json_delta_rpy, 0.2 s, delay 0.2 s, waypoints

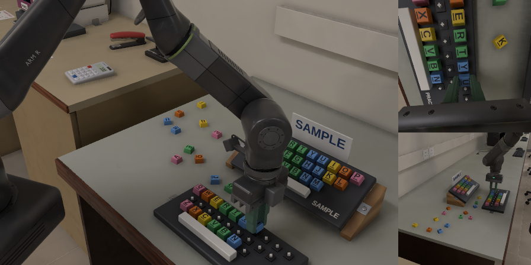R 252 -524 47, 0 0 -100, 89 -45 0, 20. Base. Camera -381 -640 654, 79 30 -53, 35 -94 0

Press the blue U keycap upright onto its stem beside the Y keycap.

{"arm": {"position": {"x": -0.8, "y": -0.4, "z": -15.6}, "rotation": {"roll": -0.2, "pitch": -0.1, "yaw": -0.2}, "grip": 0.00}, "base": {"forward": -0.4, "left": -0.1, "turn_left": 0.0}}
